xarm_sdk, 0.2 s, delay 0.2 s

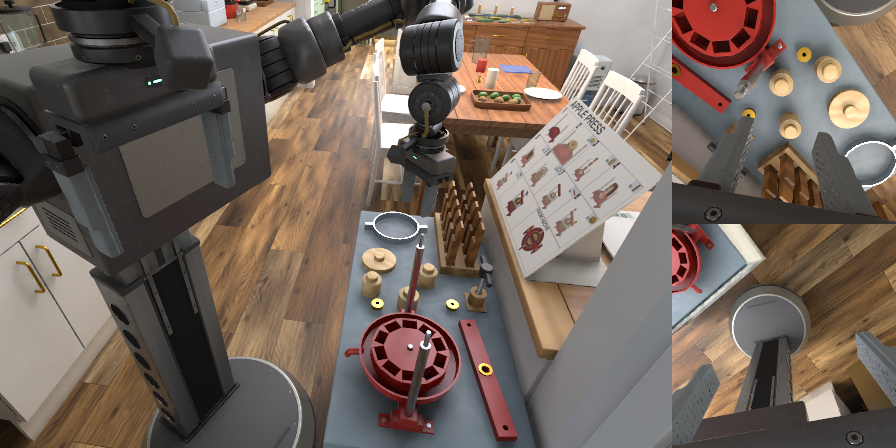R 341 -183 1316, 0 0 -100, 0 -100 0, 110. L 406 286 1080, 0 -1 -100, -88 48 0, 48. Base. Camera 607 -345 1502, -42 68 -60, 85 53 1
right.set_servo_cartesian([341.4, -183.0, 1315.9, -179.8, -0.1, 0.0])
right.set_gripper_position(850)
left.set_servo_cartesian([406.3, 286.2, 1079.5, -180.0, -0.4, -118.7])
left.set_gripper_position(372)
base.move(0.0, 0.0, 0.0)

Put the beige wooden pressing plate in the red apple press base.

right.set_servo_cartesian([341.1, -183.0, 1316.0, -179.9, -0.1, 0.0])
left.set_servo_cartesian([367.5, 343.7, 981.6, -180.1, -0.1, -76.7])
